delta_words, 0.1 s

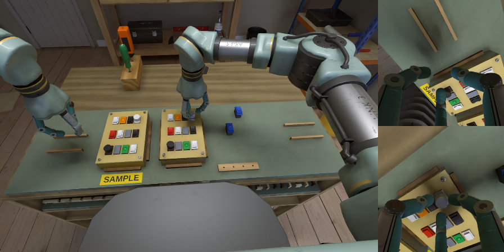R 10 478 440, 0 100 0, 52 0 -85, 28, tips 0 -22 146, 19 11 147, -19 11 147. L -350 429 322, 0 100 0, -6 0 100, 37, tips 0 27 146, 23 -14 147, -23 -14 147. Base. Head -4 52. Camera 577, 0 79 61, 100 0 0

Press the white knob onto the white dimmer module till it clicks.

R right 1 up 8 close 9t500503500i496498500m504497500 L right 0 close 1t500500500i499500500m500500500 B500500500
